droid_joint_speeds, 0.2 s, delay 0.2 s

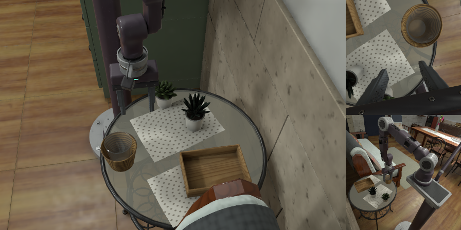R joints -18 65 0 120 7 -5 11, 426 55 740, 0 -1 -100, 0 -100 1, 63. Camera 1028 39 1461, -61 11 -78, 16 99 2

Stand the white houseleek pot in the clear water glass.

[-0.53, 0.12, 0.24, 0.29, 0.45, -0.45, 0.22, 0.43]
